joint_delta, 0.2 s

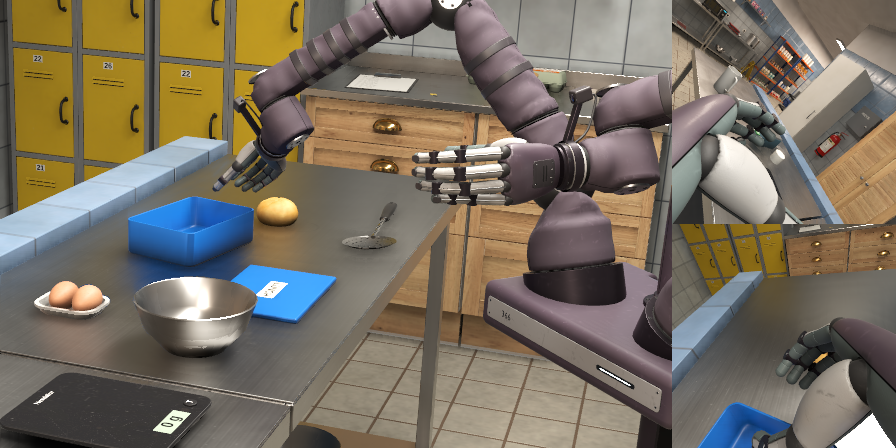R joints 34 18 -5 96 93 -53 -11, 445 -709 108, 45 -53 -72, -76 -65 0, 60, tips 15 4 140, 21 80 140, 4 80 140, -12 80 136, -28 83 121. L joints -72 -20 -34 147 41 -47 23, 489 60 333, 65 -75 -11, -76 -64 -9, 114, tips 15 24 137, 21 -109 141, 4 -109 141, -13 -110 136, -28 -111 118. Torso joints 537. Camera 1284 1218 649, -47 -84 -28, -88 48 5

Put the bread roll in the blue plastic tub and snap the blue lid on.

R500495501499504499492499t500500499i500500500m500500500r500500500l500500499
